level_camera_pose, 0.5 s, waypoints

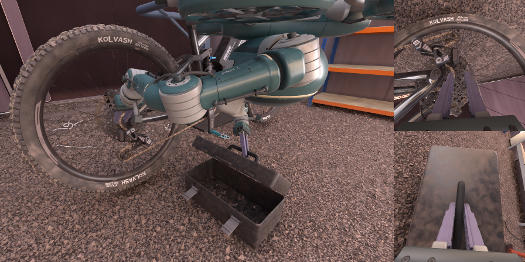R 202 425 697, 0 63 -78, -57 -64 -52, 16. L -282 246 654, -51 70 50, -76 -10 -64, 22. Camera 675, -1 41 91, 100 1 0
R550606424500563422443436448016 L429561414449570550424490436022

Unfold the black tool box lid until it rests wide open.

R566610438486541410463413467009 L430561414
